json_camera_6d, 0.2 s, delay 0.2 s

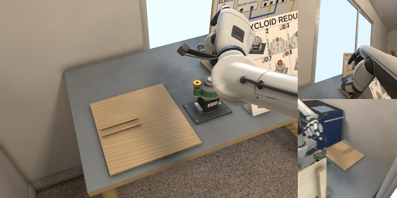R 171 -190 749, -17 -10 98, 46 -89 -1, 38, tips 22 25 165, 21 108 167, 9 62 105, -14 57 94, -30 56 84. Camera 635, -7 -74 -67
{"arm": {"position": [0.171, -0.190, 0.749], "rotation": [-0.869, -0.452, -0.202, 0.463, -0.886, -0.011], "gripper": 0.038, "thumb": [0.022, 0.025, 0.165], "index": [0.021, 0.108, 0.167], "middle": [0.009, 0.062, 0.105], "ring": [-0.014, 0.057, 0.094], "little": [-0.030, 0.056, 0.084]}}

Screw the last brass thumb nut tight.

{"done": true}
